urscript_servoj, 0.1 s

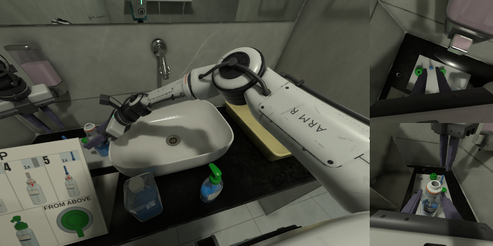R joints 103 -8 -131 61 19 24 -88, 548 243 94, 11 84 -54, 99 -13 0, 59. L joints 110 44 -112 70 -86 79 -127, 615 378 127, 22 12 -97, 49 -87 0, 28. Torso joints 241. Base. Camera 151 -22 460, 72 -19 -67, -26 -97 0
servoj([1.7970, -0.1360, -2.2877, 1.0677, 0.3336, 0.4196, -1.5288]) # right
rq_move(138) # right
servoj([1.9222, 0.7696, -1.9538, 1.2170, -1.4943, 1.3778, -2.2092]) # left
rq_move(199) # left
set_torso([0.241])
set_base([0.000, 0.000, 0.0000])

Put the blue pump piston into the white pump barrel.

servoj([1.7969, -0.1381, -2.2906, 1.0645, 0.3336, 0.4228, -1.5253]) # right
rq_move(158) # right
servoj([1.9033, 0.7745, -1.9600, 1.2190, -1.5120, 1.3520, -2.1950]) # left
set_base([0.000, 0.000, -0.0001])
